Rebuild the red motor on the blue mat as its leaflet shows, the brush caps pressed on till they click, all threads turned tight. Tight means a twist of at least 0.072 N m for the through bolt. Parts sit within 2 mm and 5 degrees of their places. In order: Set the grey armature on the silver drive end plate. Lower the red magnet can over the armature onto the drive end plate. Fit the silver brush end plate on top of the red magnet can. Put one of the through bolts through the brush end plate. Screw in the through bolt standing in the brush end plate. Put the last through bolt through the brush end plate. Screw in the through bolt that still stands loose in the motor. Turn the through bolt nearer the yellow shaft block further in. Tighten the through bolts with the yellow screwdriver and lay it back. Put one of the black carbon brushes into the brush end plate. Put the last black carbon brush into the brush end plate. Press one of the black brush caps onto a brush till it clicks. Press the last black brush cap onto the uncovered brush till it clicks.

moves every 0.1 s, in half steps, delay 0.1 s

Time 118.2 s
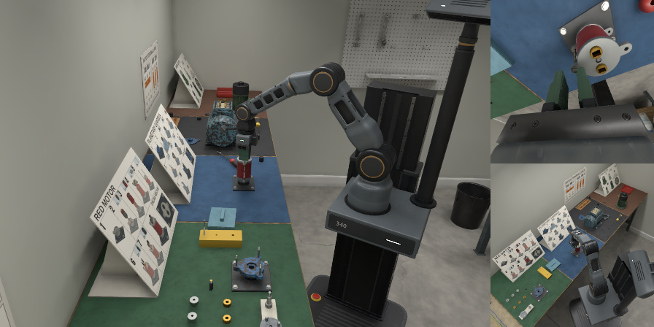C526 R504669608500600500526500597017e569577572

R478496442500468500500
R477506438500464500500
R477506438500464500500
R477506438500464500500
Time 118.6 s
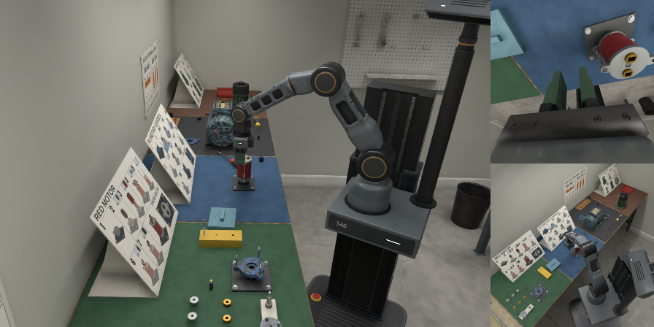C526 R498669595500600500500500600022e567577566

R478508439500464500500
R478508439500464500500
R477506438500464500500
R477504438500464500500
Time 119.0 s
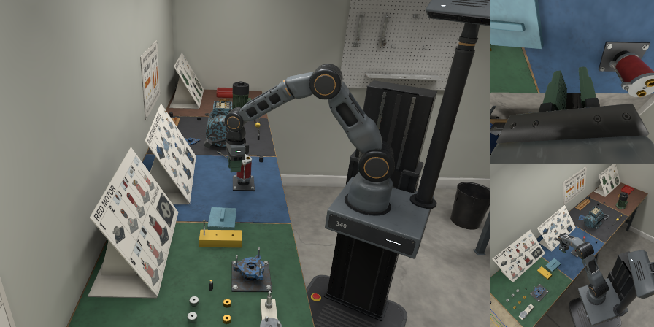C526 R493670581500600500472500596022e565578561

R477506438500466500500
R477506438500466500500
R477506438498464499500
R477506438498464499500
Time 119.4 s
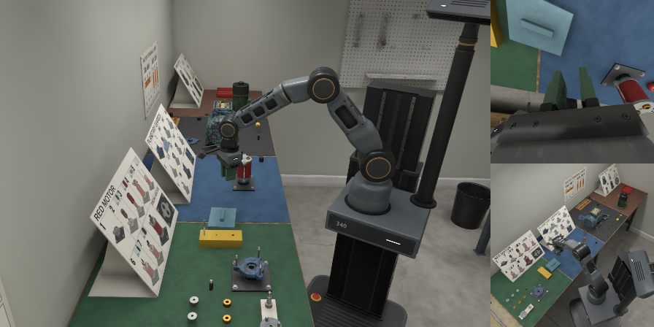C526 R488672567500600500447500585022e561579556

R477506438500464500500
R478506437500464500500
R476506435499464502500
R476506435499466502500
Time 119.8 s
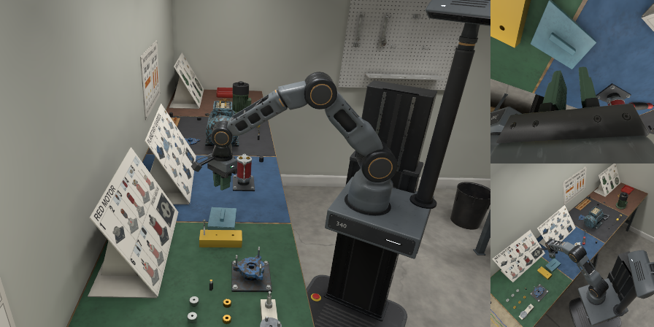C526 R482673553500600500425500566022e558582550

R475506434500466500500
R475506434500464500500
R475506434500464500500
R475506434500464500500
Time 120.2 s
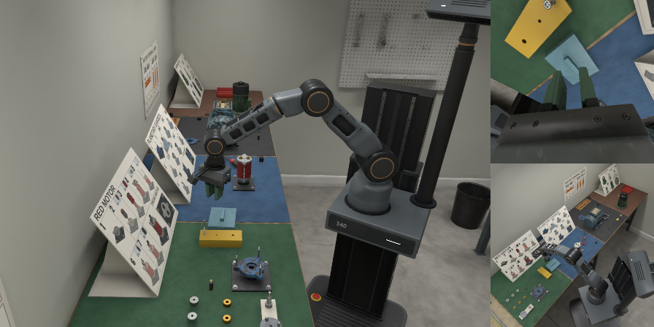C526 R477674538500600500410500544022e553587543

R475506434500466500500
R477506441500468500500
R480506446499472502500
R484504460499480502500
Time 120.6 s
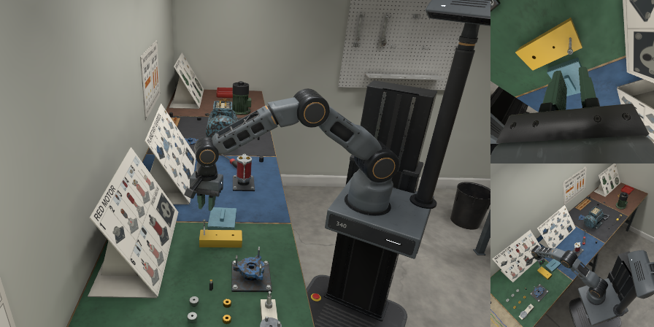C526 R472676525500600500402500520022e549593537

R489502475500488500500
R496500489500494500500
hold
hold
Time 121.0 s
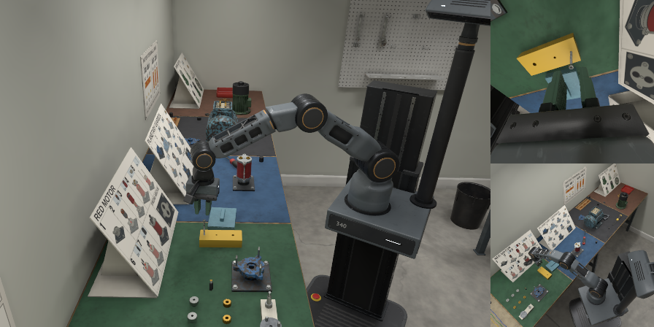C526 R470676521500600500401500514022e548595536

hold
R500508500
R502520501
R502534501
R502540501
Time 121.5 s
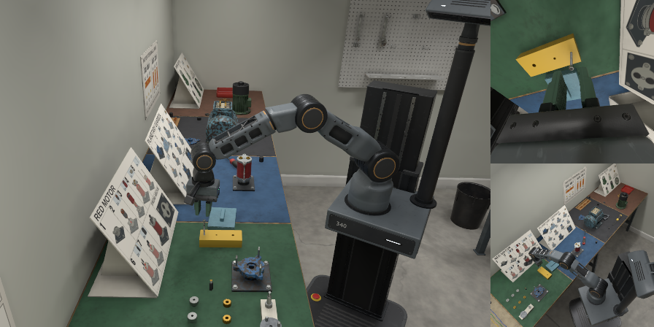C526 R471680521500600500401500514022e548596535

R502534501
R502524501
hold
R500502500
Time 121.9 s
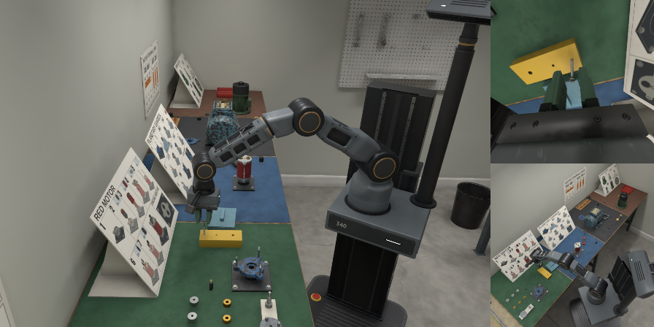C526 R471686522500600500401500514022e546598535

R500500500500500500478
hold
hold
hold
hold
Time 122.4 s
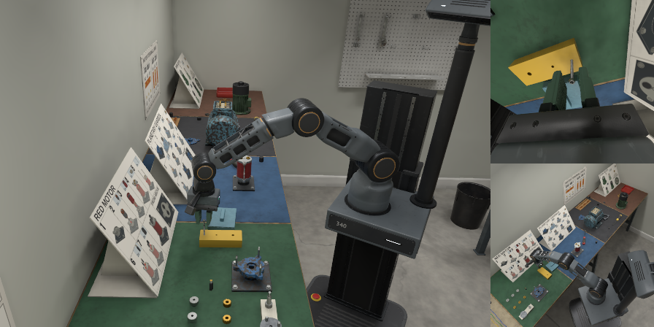C526 R471686522500600500401500514015e546598535

hold
hold
hold
R500486500
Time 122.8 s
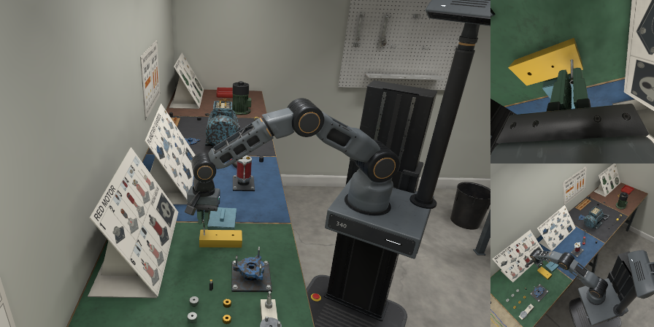C526 R471686522500600500401500514008e546598535

R500468500
R500442503
R501424508500498500500
R503432534500486500500
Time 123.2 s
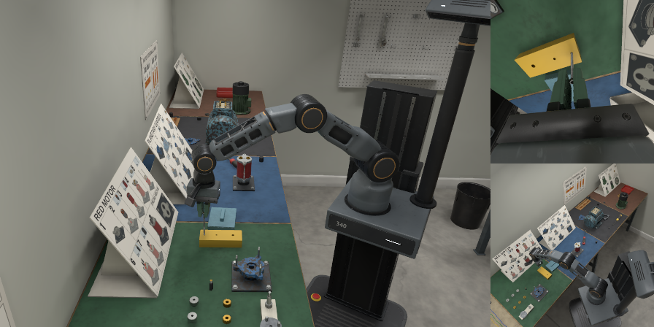C526 R471674522500600500401500514008e549593536

R505454562500474500500
R504472579500468500500
R503480586501464498500
R504484588501462498500
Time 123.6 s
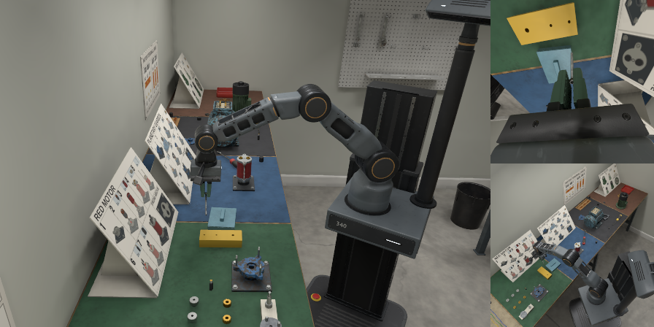C526 R472666539500600500400500490008e552588544

R504484588500462500500
R504484588500464500500
R507484587501464498500
R510482587501462498500
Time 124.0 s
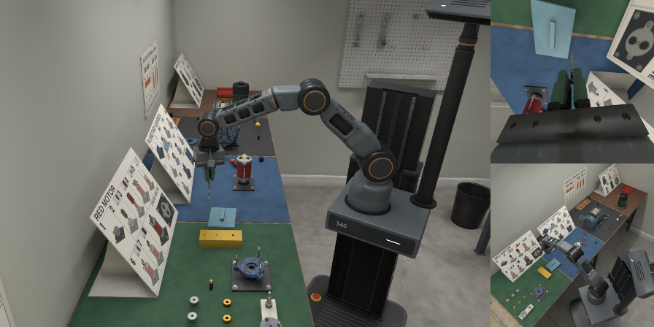C526 R473662561500600500409500459008e554586552

R513482587500462500500
R516482587502462501500
R521484586503462500500
R525484584501462498500
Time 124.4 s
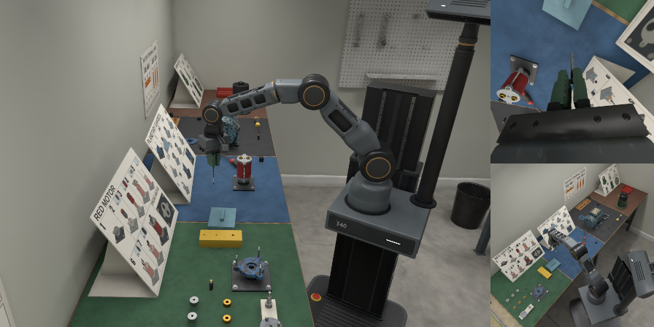C526 R477659578500600500422500437008e557584560

R528482584500464500500
R532482583500464500500
R536482581501462498500
R539484578501462498500
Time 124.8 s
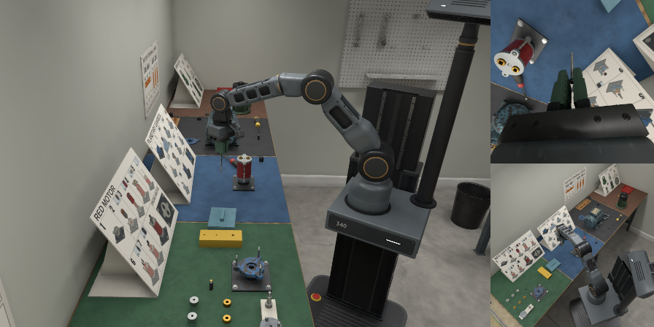C526 R484655597500600500443500418008e561582567

R542484577500462500500
R546482576500462500500
R546482576501462498500
R546482576503464500500
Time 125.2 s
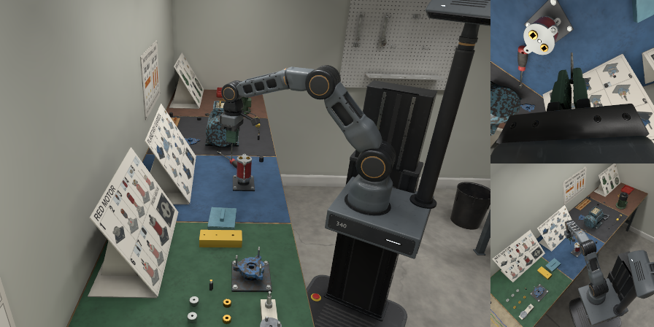C526 R494651614500600500470500405008e566580573

R546486576500464500500
R544496569500468500500
R535508558500474500500
R520520535501484498500
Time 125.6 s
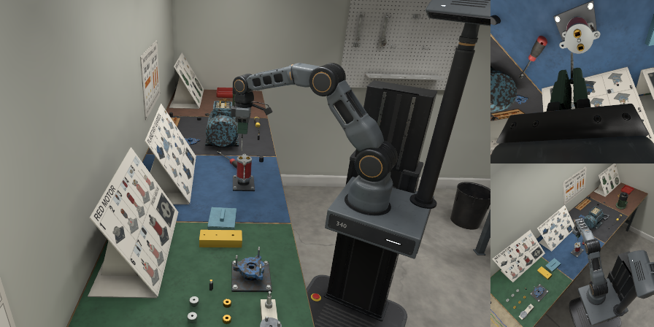C526 R504651630500600499495499400008e570580579

R510524513
R503516503
R500504500
hold
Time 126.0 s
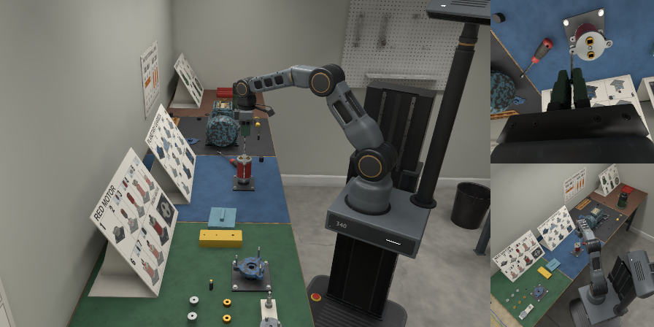C526 R505654631500600500496500400008e570581580

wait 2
R500500500
R500504500499500502500
R501508498
R501508498
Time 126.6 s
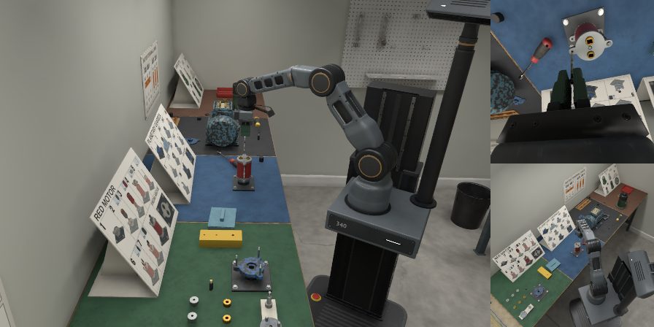C526 R505655631499600499496499400008e570581581

R500508500
R500508500
R500508500
R500508500
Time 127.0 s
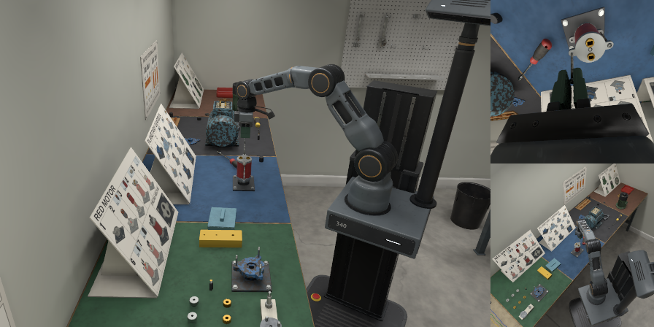C526 R505656631499600499496499400008e569581581

R500508500
hold
hold
hold
R500510500
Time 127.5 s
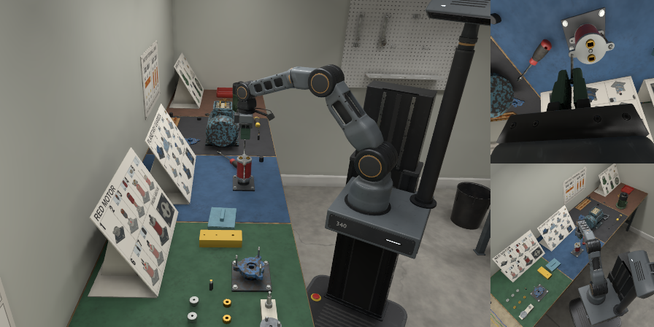C526 R505657631499600499496499400008e569582581

R500522500
R500536500
R500546500
R500552500
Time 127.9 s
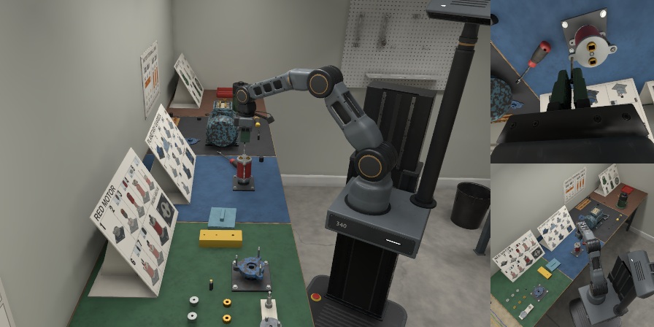C526 R505664631500600499496499400008e568584582

R500550500
R500538500
R501524498
R501512498
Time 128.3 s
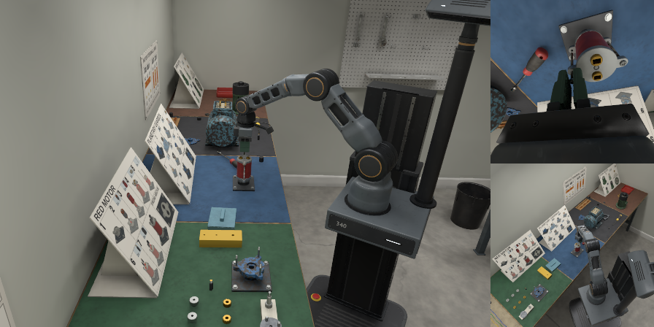C526 R505674631500600499496499400008e566586584

hold
hold
hold
R499500502497500500500
R497502500
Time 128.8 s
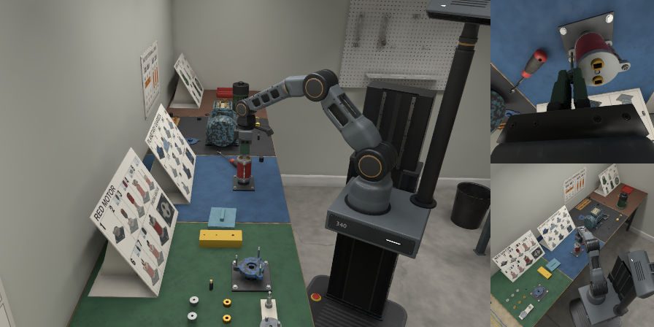C526 R505674631499600499496499400008e565587584

hold
R500500500
hold
hold
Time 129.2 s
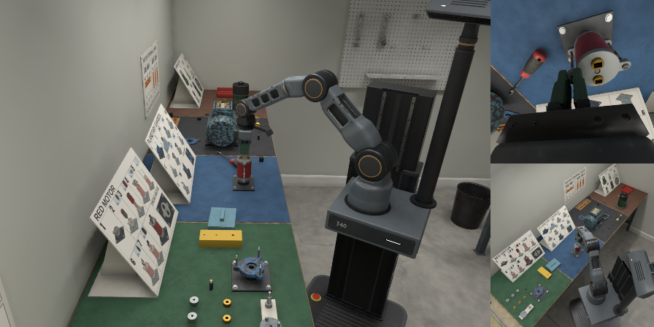C526 R504674631499600498496498400008e565587584

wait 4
R500500500502500501500
hold
hold
hold
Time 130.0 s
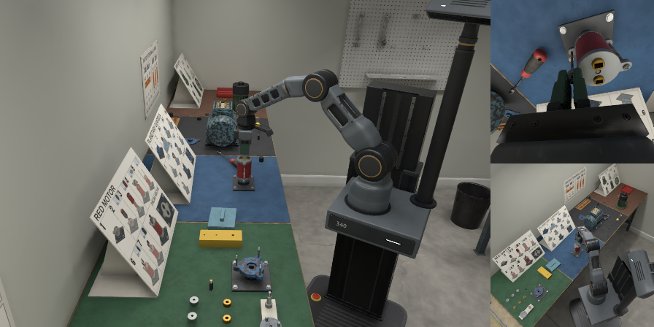C526 R504675631499600499496499400008e565587584

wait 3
R500502500
hold
R500502500
R500502500
R500504500
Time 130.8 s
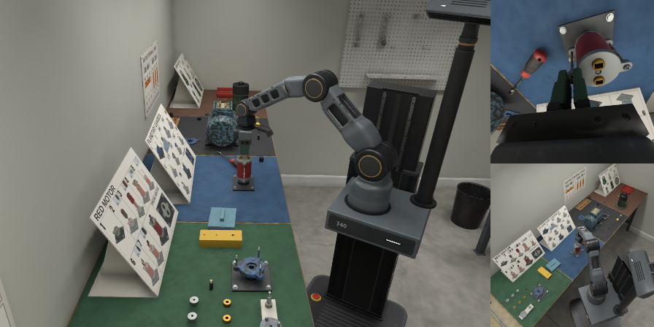C526 R504675631499600499496499400008e565587584

hold
R500502500
R500502500
hold
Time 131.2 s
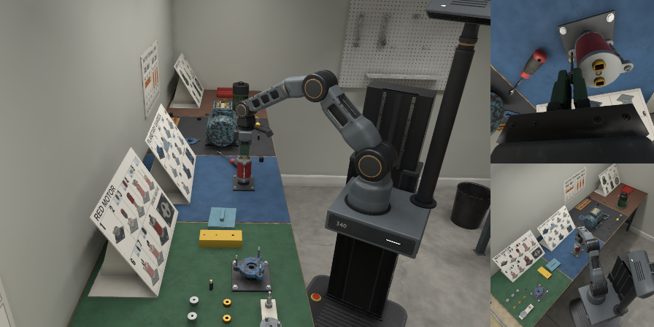C526 R505676631499600499496499400008e565587584

R500502500
R500504500
hold
R500500500
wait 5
R500500500501500498500
R500500500503506497500
R501500498501544498500
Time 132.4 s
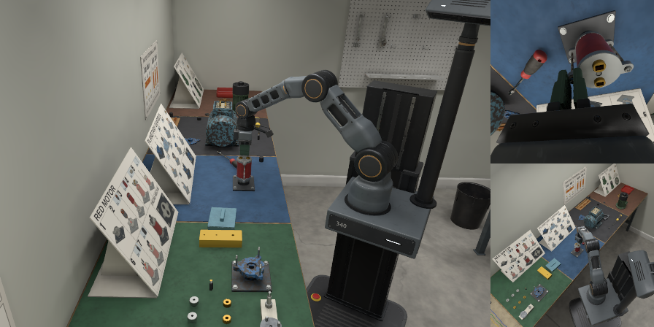C526 R505676631500600500494500400008e565587584

R501502498500584500500
R500500500500598500500
R500500500500602500500
R500500500500602500500
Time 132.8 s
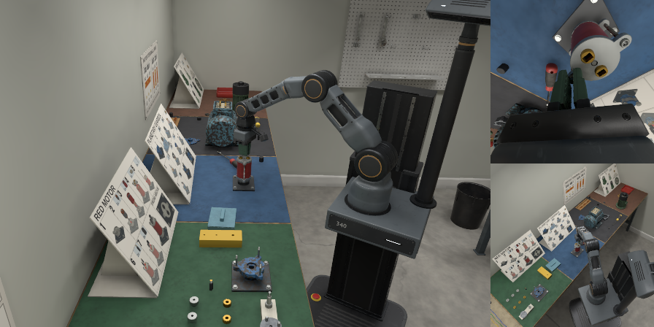C526 R504676631500600500431500428008e565587584

R500500500500602500500
R500500500500602500500
R502500501500602500500
R502500501500602500500
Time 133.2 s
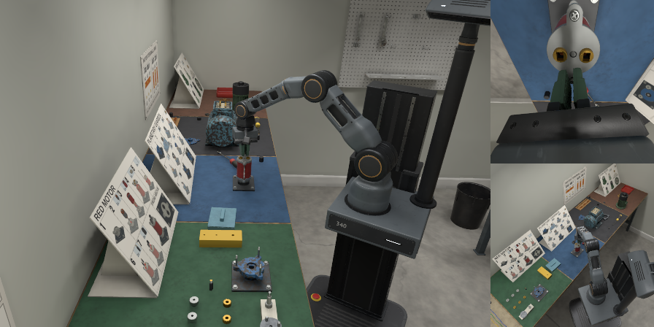C526 R504676631501600500400501507008e565587584

R502500501500602500500
R503500500502602501500
R503500500502602501500
R503500500500604500500
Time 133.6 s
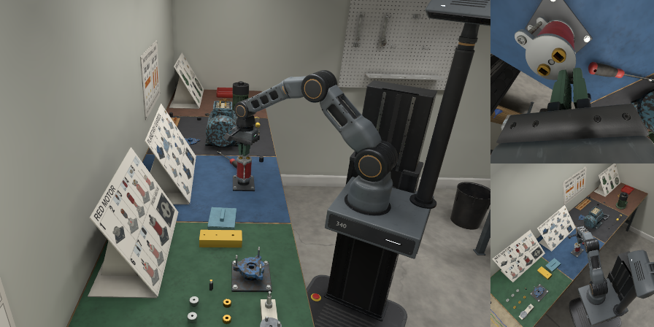C526 R504676631500600500428500569008e565587584

R503500500500602500500
R503500500500602500500
R503500500500604500500
R503500500500602500500
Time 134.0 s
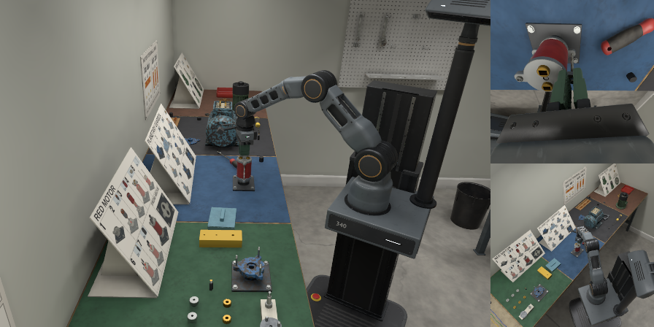C526 R504676631500600500499500600008e565587584

R504500498500594500500
R504500498500558500500
R504500498500520500500
hold
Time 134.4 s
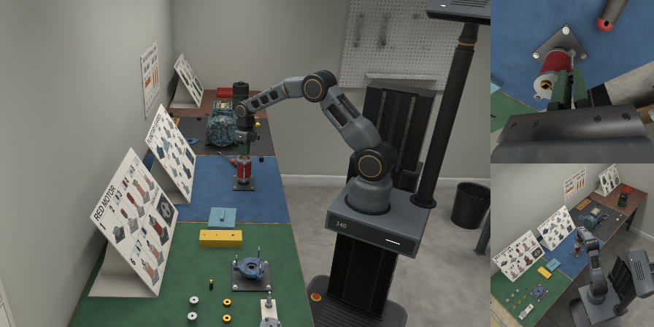C526 R504676631500600500543500590008e565587584

hold
R500500500500500500500
hold
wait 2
R500500500500500500510
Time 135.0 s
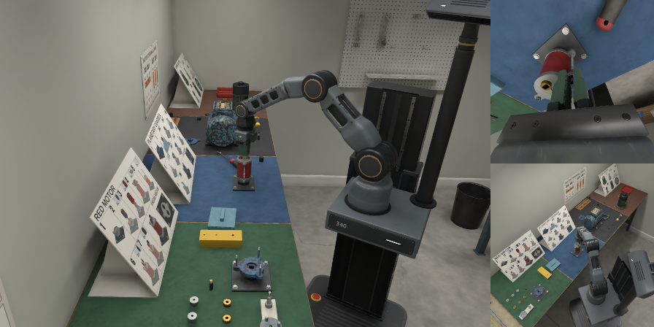C526 R504676631500600500543500590008e565587584

R500500500500500500506
hold
hold
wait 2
R501500498498482499500
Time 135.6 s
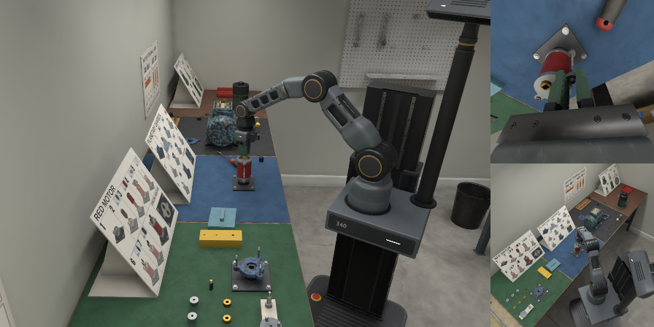C526 R504676631500600500543500590014e565587584

R501500498498442499500
R503500500500412500500
R503500500500402500500
R501500498500400500500
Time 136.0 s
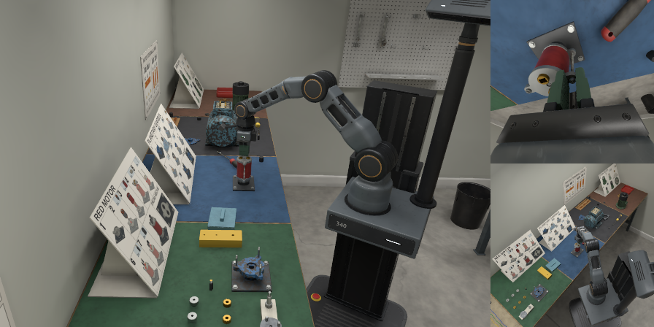C526 R505676631500600500496500600014e565587584

R500500500500398500500
R500500500500398500500
R500500500500398500500
R500500500500398500500
